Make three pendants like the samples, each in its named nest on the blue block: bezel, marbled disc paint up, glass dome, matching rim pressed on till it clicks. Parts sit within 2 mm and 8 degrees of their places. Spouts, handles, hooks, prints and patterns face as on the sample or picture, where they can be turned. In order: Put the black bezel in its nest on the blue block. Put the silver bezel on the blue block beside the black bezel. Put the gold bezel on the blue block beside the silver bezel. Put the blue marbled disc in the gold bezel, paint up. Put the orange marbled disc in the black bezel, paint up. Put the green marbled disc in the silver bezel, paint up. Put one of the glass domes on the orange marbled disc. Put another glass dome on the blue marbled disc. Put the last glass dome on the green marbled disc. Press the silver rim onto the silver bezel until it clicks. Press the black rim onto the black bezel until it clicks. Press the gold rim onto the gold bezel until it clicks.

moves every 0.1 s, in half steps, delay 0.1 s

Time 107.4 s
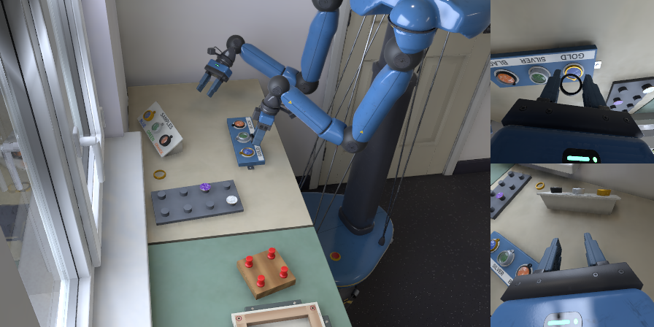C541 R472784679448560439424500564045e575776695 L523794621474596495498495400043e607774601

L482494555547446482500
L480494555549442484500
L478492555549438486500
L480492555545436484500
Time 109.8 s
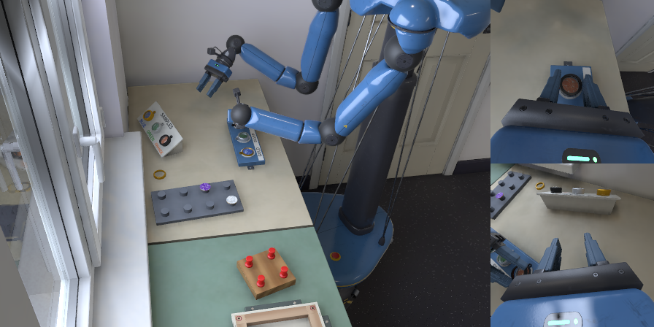C541 R472784679448560439424500564045e575776695 L509800662499562578600500501043e588767602

L500520500
L500524498
L500532498
hold
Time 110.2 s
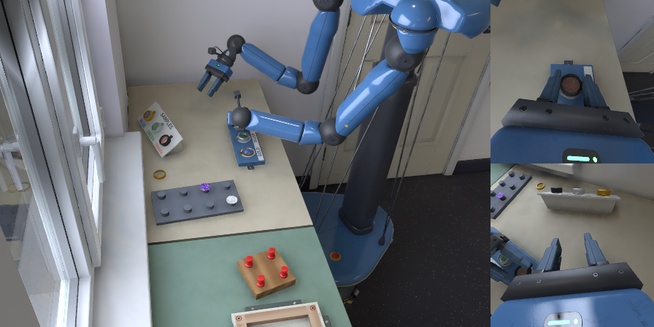C541 R473783679448560439424500564045e575776695 L509801662499561579600501501043e587767602

L500530496
hold
hold
L500514498
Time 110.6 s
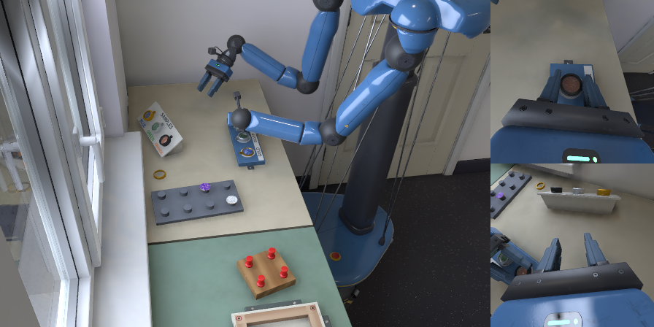C541 R473783679448560439424500564045e575776695 L509802662499560580600500501043e588767601

L500504500494500500511
L500502500
hold
hold
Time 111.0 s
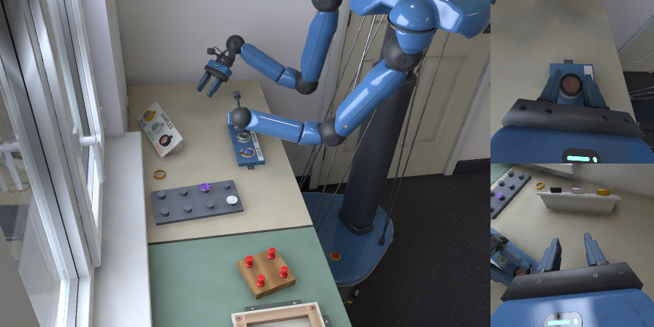C541 R472784679448560439424500564045e575776695 L509802662499562579600500501043e588768602

hold
L500498500
hold
hold
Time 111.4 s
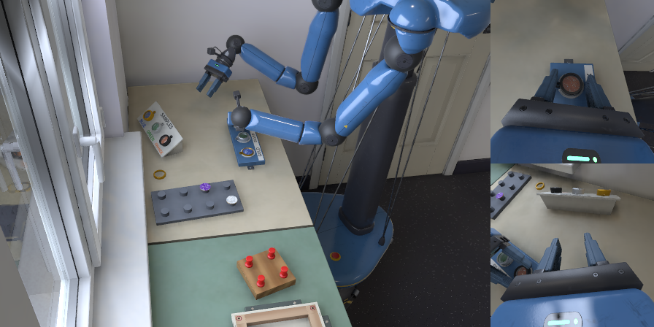C541 R472784679448560439424500564045e575776695 L509802662499562578600500501054e588767602

hold
hold
L500480500
L496462496500498500504
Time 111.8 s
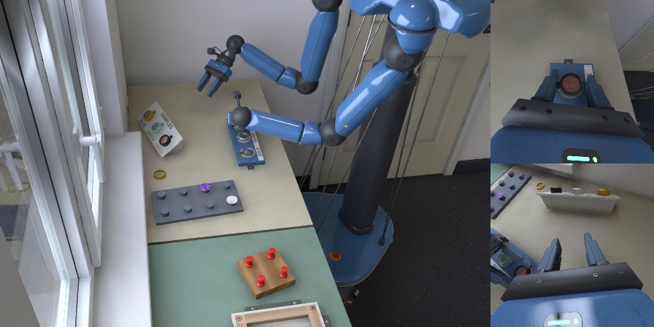C541 R472784679448560439424500564045e575776695 L509802662499562578600500501054e588767602

L479458479502486498500
L459464460502476498500
L448476448502470500500
L442488442502466502500
